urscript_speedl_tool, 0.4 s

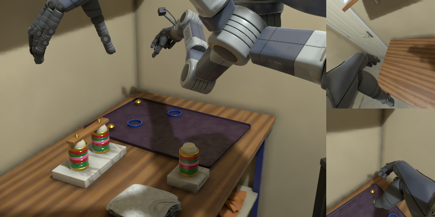R -36 432 1578, -59 80 12, 0 -15 99, 60, tips 15 9 124, 24 84 125, 7 84 125, -10 40 66, -21 39 60. L -149 182 668, 0 100 0, 95 0 30, 96, tips 15 12 123, 21 -106 124, 4 -106 125, -13 -107 122, -28 -104 102. Base. Camera 721, 0 40 92, 100 1 0

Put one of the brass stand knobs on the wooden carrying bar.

speedl(in_tool([0.000, 0.000, 0.000, 0.00, 0.00, 0.00]), a=5) # right
rq_move(83) # right
set_thumb([0.000, -0.041, 0.000]) # right
set_index([-0.015, 0.047, -0.002]) # right
set_middle([-0.003, -0.096, -0.079]) # right
set_ring([0.000, 0.000, 0.000]) # right
set_little([0.000, 0.000, 0.000]) # right
speedl(in_tool([0.000, 0.000, 0.000, 0.00, 0.00, 0.00]), a=5) # left
rq_move(0) # left
set_thumb([0.000, 0.000, 0.000]) # left
set_index([0.000, 0.000, 0.000]) # left
set_middle([0.000, 0.000, 0.000]) # left
set_ring([0.000, 0.000, 0.000]) # left
set_little([0.000, 0.000, 0.000]) # left
set_base([0.000, 0.000, 0.000])
